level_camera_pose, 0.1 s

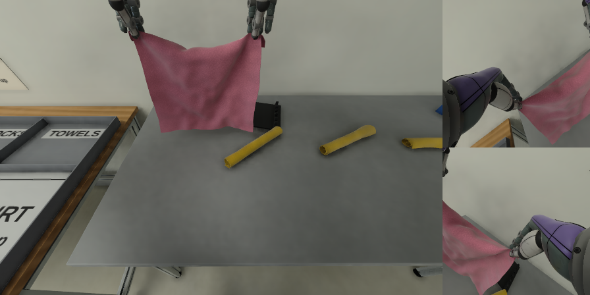R 67 59 390, -3 96 28, -11 -28 95, 0, tips 15 37 126, 22 50 126, 4 49 126, -13 47 122. L -170 59 391, 4 96 27, -13 27 -95, 0, tips 14 -39 126, 21 -51 126, 3 -49 126, -13 -47 122. Base. Head 0 46. Camera 1242, 0 72 70, 100 0 0
R517515347497596528489472595000t500500500i500500500m500500500r500500500 L457515348504596527487527405000t500500500i500500500m500500500r500500500 B500500500 E500500

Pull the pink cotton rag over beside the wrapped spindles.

R517515347496596528489472595000t501514496i498492497m500497499 L458515348504596527487527405000t502486496i499509497m501504498r500499500 B492479500 E500499
